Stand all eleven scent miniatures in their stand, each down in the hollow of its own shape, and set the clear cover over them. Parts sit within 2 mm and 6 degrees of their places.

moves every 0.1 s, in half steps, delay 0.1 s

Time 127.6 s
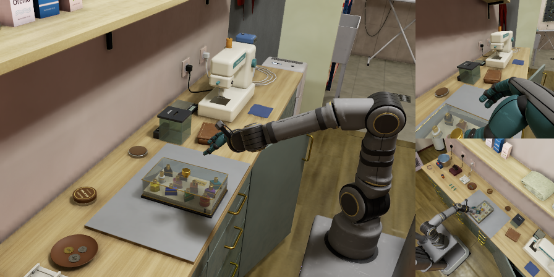C528 R511655524430568520528500596046t512510605i520569606m505568605e610597473

done
